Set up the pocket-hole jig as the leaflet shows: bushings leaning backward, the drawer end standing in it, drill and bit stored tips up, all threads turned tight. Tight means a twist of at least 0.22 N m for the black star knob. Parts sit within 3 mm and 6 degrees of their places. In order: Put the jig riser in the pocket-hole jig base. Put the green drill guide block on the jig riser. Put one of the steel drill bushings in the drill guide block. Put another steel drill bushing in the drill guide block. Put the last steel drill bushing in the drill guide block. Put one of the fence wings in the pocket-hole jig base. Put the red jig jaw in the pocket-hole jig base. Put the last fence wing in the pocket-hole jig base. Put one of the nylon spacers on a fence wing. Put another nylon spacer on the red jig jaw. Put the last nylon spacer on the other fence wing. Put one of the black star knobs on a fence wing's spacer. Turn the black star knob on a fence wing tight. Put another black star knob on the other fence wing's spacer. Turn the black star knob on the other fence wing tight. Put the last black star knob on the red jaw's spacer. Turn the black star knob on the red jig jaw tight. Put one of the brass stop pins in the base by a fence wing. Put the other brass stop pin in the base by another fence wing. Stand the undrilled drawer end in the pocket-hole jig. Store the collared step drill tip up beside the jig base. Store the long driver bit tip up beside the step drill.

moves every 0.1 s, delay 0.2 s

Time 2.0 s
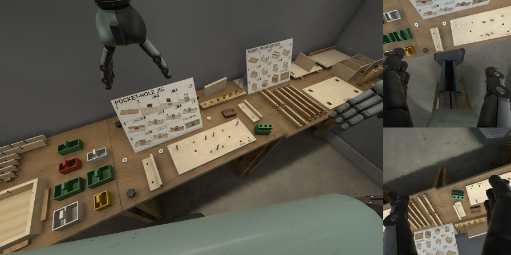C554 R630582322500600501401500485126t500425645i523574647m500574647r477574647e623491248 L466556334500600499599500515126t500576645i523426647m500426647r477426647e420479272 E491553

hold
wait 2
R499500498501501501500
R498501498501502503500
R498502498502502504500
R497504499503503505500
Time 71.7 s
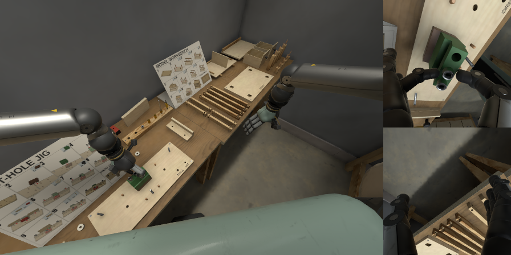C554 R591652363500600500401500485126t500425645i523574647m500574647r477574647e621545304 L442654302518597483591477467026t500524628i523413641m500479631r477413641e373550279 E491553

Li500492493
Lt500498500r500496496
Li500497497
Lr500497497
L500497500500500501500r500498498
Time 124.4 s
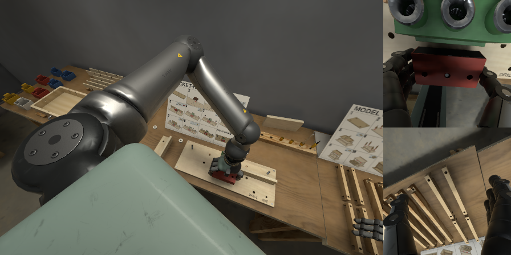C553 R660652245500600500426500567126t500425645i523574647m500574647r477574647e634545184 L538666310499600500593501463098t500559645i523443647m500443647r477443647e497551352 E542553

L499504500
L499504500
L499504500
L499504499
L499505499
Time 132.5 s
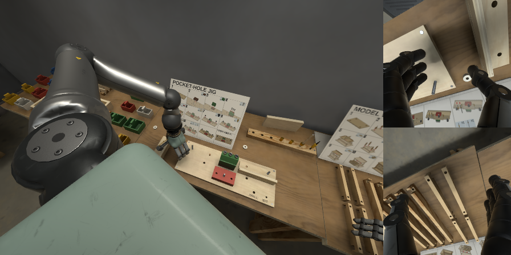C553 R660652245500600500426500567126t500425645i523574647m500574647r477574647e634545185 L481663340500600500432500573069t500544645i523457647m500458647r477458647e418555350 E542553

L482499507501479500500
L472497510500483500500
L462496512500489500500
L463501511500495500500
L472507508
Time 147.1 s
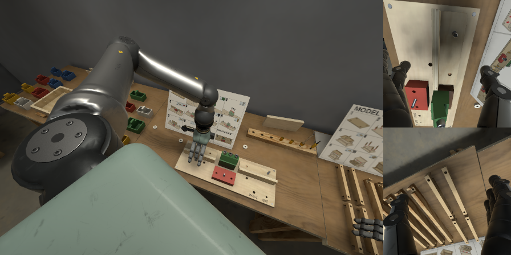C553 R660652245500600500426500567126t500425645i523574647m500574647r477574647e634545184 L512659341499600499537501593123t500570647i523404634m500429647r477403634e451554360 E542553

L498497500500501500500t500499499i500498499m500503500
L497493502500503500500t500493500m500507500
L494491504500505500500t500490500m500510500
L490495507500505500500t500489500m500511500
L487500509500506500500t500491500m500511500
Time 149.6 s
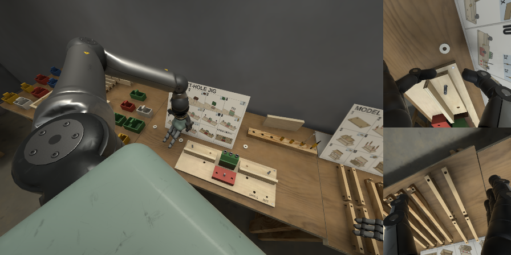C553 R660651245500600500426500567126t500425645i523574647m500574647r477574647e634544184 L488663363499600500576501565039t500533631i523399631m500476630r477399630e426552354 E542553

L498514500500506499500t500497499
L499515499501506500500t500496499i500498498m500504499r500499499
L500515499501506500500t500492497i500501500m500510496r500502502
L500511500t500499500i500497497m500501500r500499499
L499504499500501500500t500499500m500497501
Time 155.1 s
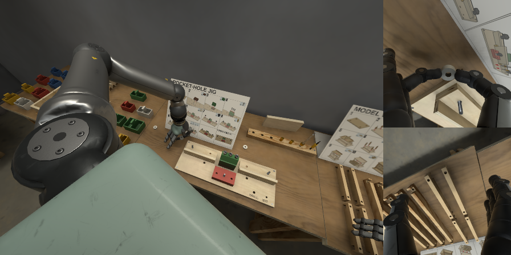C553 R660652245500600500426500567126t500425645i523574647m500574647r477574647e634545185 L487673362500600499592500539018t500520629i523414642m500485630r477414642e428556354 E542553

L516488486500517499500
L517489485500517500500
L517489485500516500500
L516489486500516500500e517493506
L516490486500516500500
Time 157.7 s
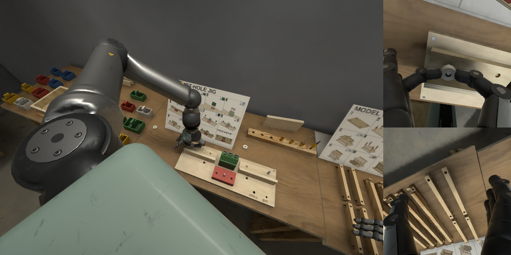C553 R660652245500600500426500567126t500425645i523574647m500574647r477574647e634545184 L501670348500600499598499479018t500520629i523415642m500485630r477414642e441555358 E542553

L499504500
L500504500
L500504499
L499504499
L499504499
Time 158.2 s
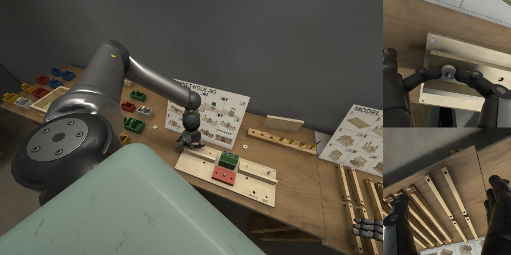C553 R660652245500600500426500567126t500425645i523574647m500574647r477574647e634545184 L501672348500600499598500479018t500520629i523415642m500485630r477414642e442556358 E542553

L499504499
hold
L499499499
hold
hold
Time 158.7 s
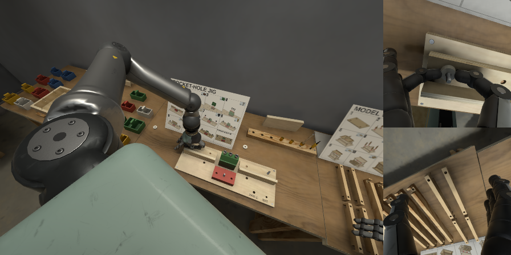C553 R660652245500600500426500567126t500425645i523574647m500574647r477574647e634545185 L501674348500600499598499479018t500520628i523415642m500485630r477414642e442557359 E542553

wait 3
Lt500498499m500504498r500499499
Lt500499500m500501500r500499500
Lt500501500m500499500
Lr500499499
Lt500501500m500499500
L499500500t500502500m500499500
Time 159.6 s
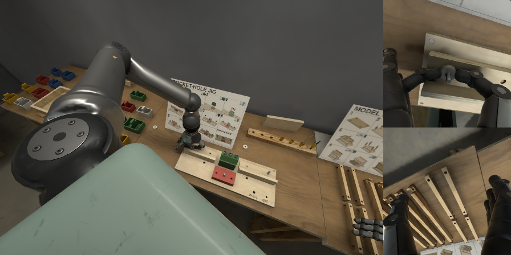C553 R660652245500600500426500567126t500425645i523574647m500574647r477574647e634545184 L501674348500600499598499479019t500521629i523415642m500484630r477414642e442557358 E542553

Lt500505500i500499499m500495500r500498499
Lt500509501i500492494m500490500r500493495
Lt500507500i500490493m500489500r500488492
Lt500505501i500488492m500490500
Li500489492r500490492
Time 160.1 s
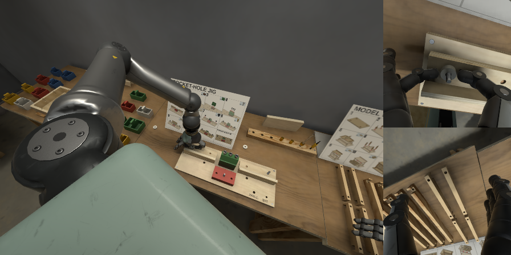C553 R660652245500600500426500567126t500425645i523574647m500574647r477574647e634545184 L501674348500600499598499479030t500526629i523412640m500478630r477411640e442557358 E542553

Li500492493m500496501r500494495
Lt500499501i500495495m500496501r500495496
Lt500498500m500503501
L499500499500500501500t500496500i500497498m500502500r500500499
Lt500494498i500499500m500506498r500504503
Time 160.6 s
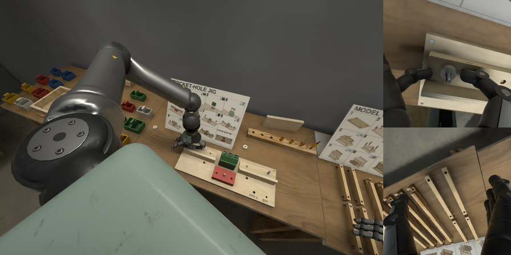C553 R660652245500600500426500567126t500425645i523574647m500574647r477574647e634545185 L501674348500600499598499479041t500529629i523401633m500471630r477398630e442557358 E542553

L499494500500499500500i500504503m500505498r500507506
L498482501500496500500i500507506m500504499r500507505
L493473504501492500500i500508506m500503500r500505504
L481477512501487500500t500504501i500498498m500498502r500497498
L471485520500483500500t500504502i500494495m500498502r500491493
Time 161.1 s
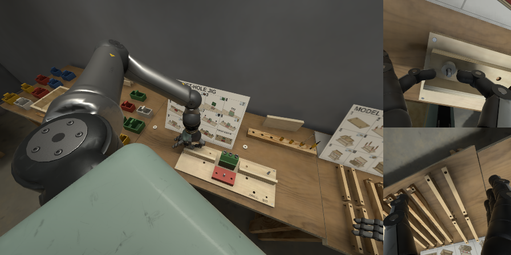C553 R660652245500600500426500567126t500425645i523574647m500574647r477574647e634545184 L500669348500600499599500483029t500523627i523406637m500476628r477407637e441555358 E542553

L466493524500482500500i500492493r500494495
L465498525500482500500i500492493
L465499525500482500500r500496496
L465499524500482500500
L466498523500482500500
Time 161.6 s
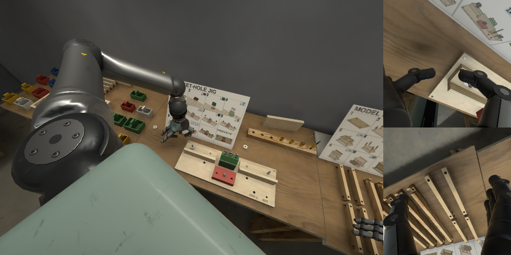C553 R660652245500600500426500567126t500425645i523574647m500574647r477574647e634545184 L485663360500600500599500516034t500527629i523400631m500475630r477401633e425553353 E542553

L466498524500482501500
L466499524500482501500
L465499524501483500500
L465498524501482500500
L466498523500482500500
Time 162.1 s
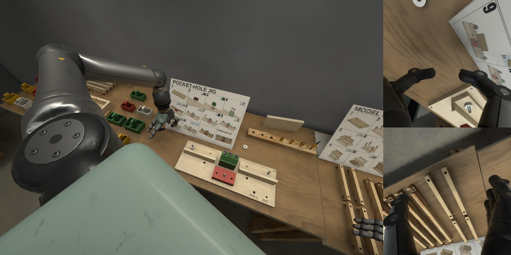C553 R660652245500600500426500567126t500425645i523574647m500574647r477574647e634545185 L466663374499600499588501548034t500527629i523398629m500475630r477398629e412553346 E542553

L466499523500482500500
L468501522501483501500
L474506518501486501500
L482508512500489500500
L491505505
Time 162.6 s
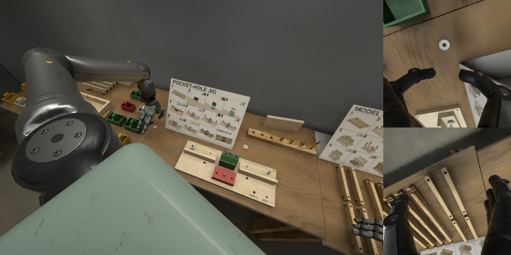C553 R660652245500600500426500567126t500425645i523574647m500574647r477574647e634545185 L448663387499600500567501574034t500527629i523398629m500475630r477398629e406553341 E542553

hold
hold
hold
hold
hold
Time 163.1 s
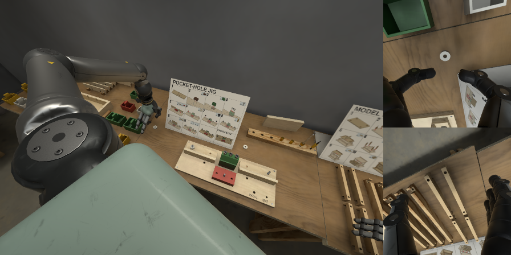C553 R660652245500600500426500567126t500425645i523574647m500574647r477574647e634545185 L445666389500600499562501579034t500527629i523398629m500475630r477398629e406554341 E542553

L501499498
hold
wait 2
L498508497
L497518495
L498524496
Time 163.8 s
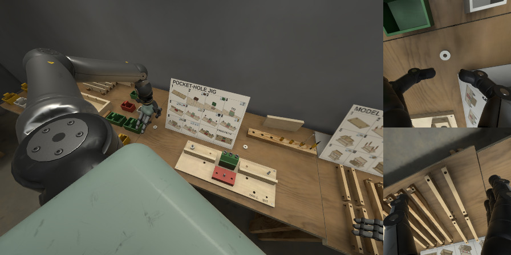C553 R660652245500600500426500567126t500425645i523574647m500574647r477574647e634545185 L445665389499600499562501579034t500527629i523398629m500475630r477398629e406554341 E542553

L500525498
L500526498
L500521499
L499513498
hold
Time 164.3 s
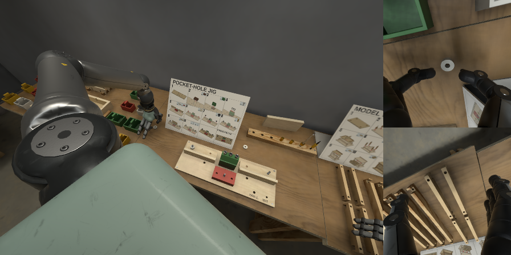C553 R660652245500600500426500567126t500425645i523574647m500574647r477574647e634545184 L444678388499600499562501579034t500527629i523398629m500475630r477398629e410557344 E542553

hold
hold
hold
L500500500
L500502500
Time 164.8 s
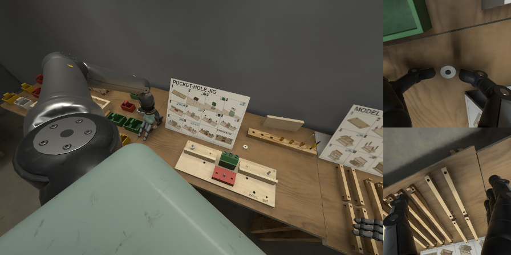C553 R660652245500600500426500567126t500425645i523574647m500574647r477574647e634545185 L444682388499600499562501579034t500527629i523398629m500475630r477398629e411558345 E542553

L500502499
L500501498
L500501499
L499502499
L500499499
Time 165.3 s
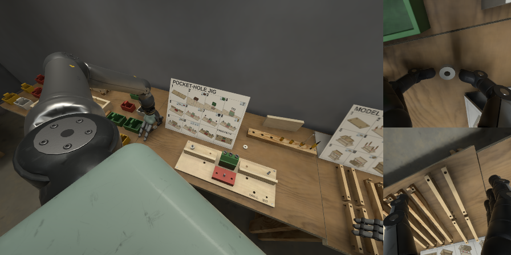C553 R660652245500600500426500567126t500425645i523574647m500574647r477574647e634545185 L444683388499600499562501579034t500527629i523398629m500475630r477398629e412558345 E542553

hold
hold
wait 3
L499499499t500498500m500501500
Lt500495500m500505500
hold
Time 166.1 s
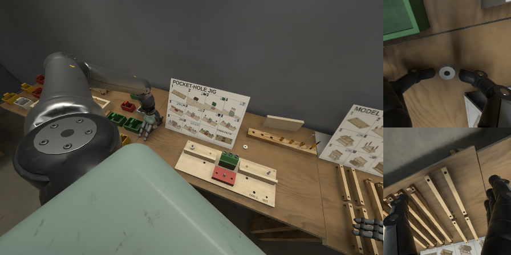C553 R660652245500600500426500567126t500425645i523574647m500574647r477574647e634545185 L444682388499600499562501579035t500527629i523398629m500475630r477398629e412558345 E542553

Lt500496500m500505500
Lt500497500m500505500
Lm500505500
Lt500497500m500505500
Lt500497500m500505500
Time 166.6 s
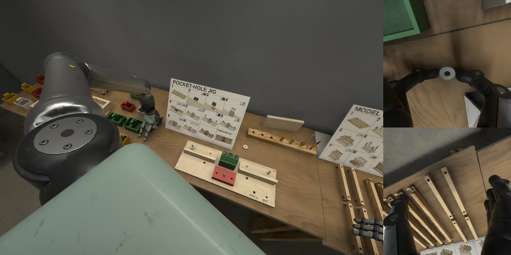C553 R660652245500600500426500567126t500425645i523574647m500574647r477574647e634545184 L444682388499600499562501579023t500522629i523398629m500481630r477398629e412558345 E542553

Lt500501500m500501500
L499500498t500499498i500501502m500503498r500501501
Lt500497498i500504504m500506497r500505504
L500500499t500497498i500506505r500506505
Lt500496499i500506505m500506498r500506505
L500500499i500506505r500506505
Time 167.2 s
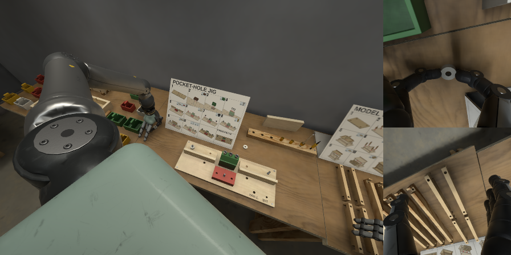C553 R660652245500600500426500567126t500425645i523574647m500574647r477574647e634545185 L444683387499600499562501579019t500521629i523398630m500484630r477399630e412558345 E542553

Lt500496499i500506505r500506505
Li500506505r500506505
hold
Lt500496498i500507505m500506497r500506505
Li500508506
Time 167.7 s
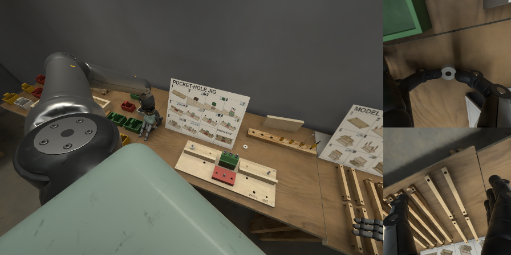C553 R660652245500600500426500567126t500425645i523574647m500574647r477574647e634545185 L444683388499600499562502579018t500521629i523402634m500485630r477403634e412558346 E542553

hold
Lr500508506
L500499500500500500500
L500498500501500499500
L501496501503500498500
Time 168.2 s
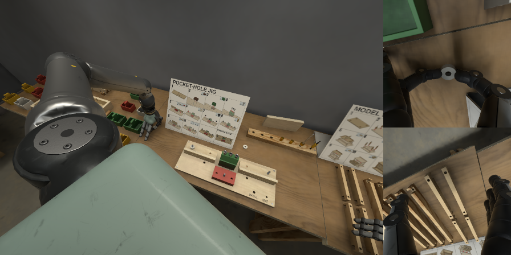C553 R660652245500600500426500567126t500425645i523574647m500574647r477574647e634545185 L444682387498600498562503579018t500520629i523405636m500485630r477405636e413559346 E542553

L500488500
L501480499502501498500
L510475490501503499500
L523473479500505499500
L534478471500506500500
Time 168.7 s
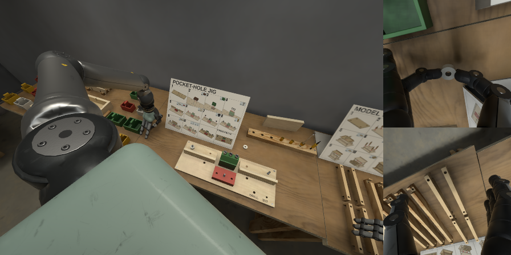C553 R660652245500600500426500567126t500425645i523574647m500574647r477574647e634545184 L445676387500600500563500578018t500520629i523410640m500485630r477411640e409557343 E542553

L539486468500507500500
L541489466500507500500
L540490465500506500500
L540490466500506499500
L539490466500507499500e521500514
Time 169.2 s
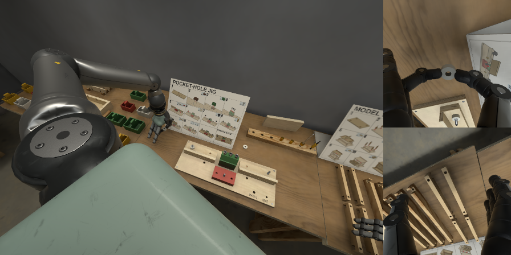C553 R660652245500600500426500567126t500425645i523574647m500574647r477574647e634545185 L464667371500600500572500570018t500520629i523410640m500485630r477411640e408555343 E542553

L541490464500507499500e528498517
L540490466500506500500e531499518
L541490465499507500500
L541490465499507500500
L540490465500506499500
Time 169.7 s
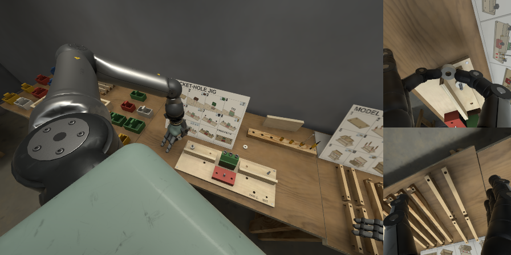C553 R660652245500600500426500567126t500425645i523574647m500574647r477574647e634545185 L487662353501600501580499560018t500520629i523410640m500485630r477411640e420555350 E542553

L539490466500506499500
L540489465500507499500e552498513
L541489465500507500500
L540490466500507500500
L540490465499507500500e560492503
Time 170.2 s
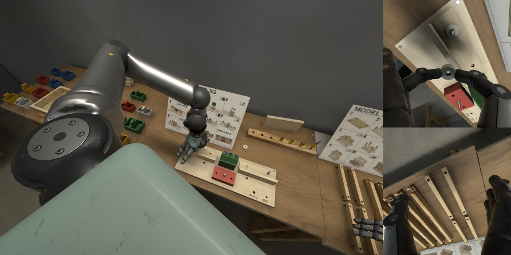C553 R660652245500600500426500567126t500425645i523574647m500574647r477574647e634545184 L509657334502600501587498550018t500520629i523410640m500485630r477411640e443556359 E542553

L539490466500506499500e561488498
L539490466500506499500e561486493
L538497466500507500500e562488488
L535507469500507500500e555497486
L522520480500505499500
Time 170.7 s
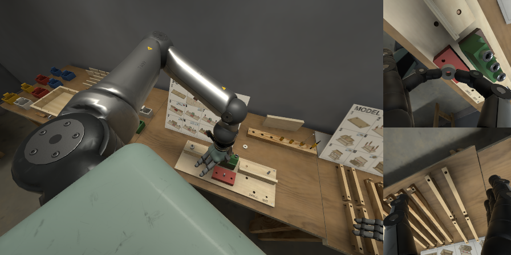C553 R660651245500600500426500567126t500425645i523574647m500574647r477574647e634545184 L531651316502600501592498539018t500520629i523411640m500485630r477411640e476551359 E542553

L508529492500504499500
L499521500
L497508501499501499500
hold
hold
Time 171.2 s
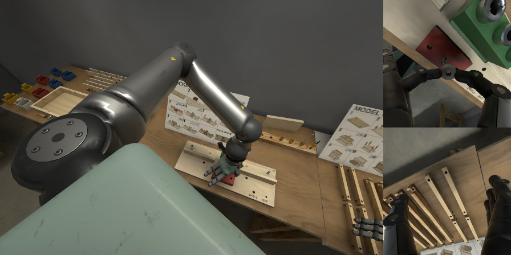C553 R660652245500600500426500567126t500425645i523574647m500574647r477574647e633545184 L539661309502600501595498531018t500520629i523411640m500485630r477411640e492555354 E542553

hold
L499499500501500500500
L498500500
L497501499500500501500
L496503499
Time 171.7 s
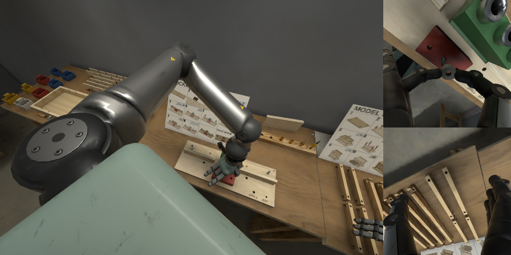C553 R660652245500600500426500567126t500425645i523574647m500574647r477574647e633545185 L539661309502600501595498531018t500520629i523411640m500485630r477411640e492556354 E542553

L496503499500500502500
L496503499
L497503499500500501500
L497503499500500501500
L497503499
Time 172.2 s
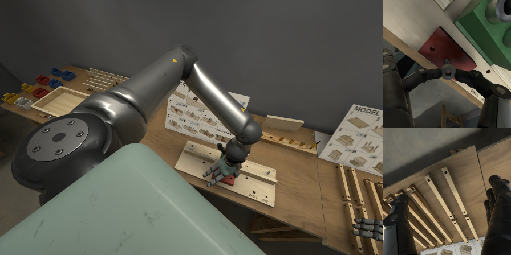C553 R660652245500600500426500567126t500425645i523574647m500574647r477574647e634545185 L538663308500600501595500531018t500520629i523411640m500485630r477411640e493557354 E542553

L498504500
L499505500
L499504500
L499504499
L499504499
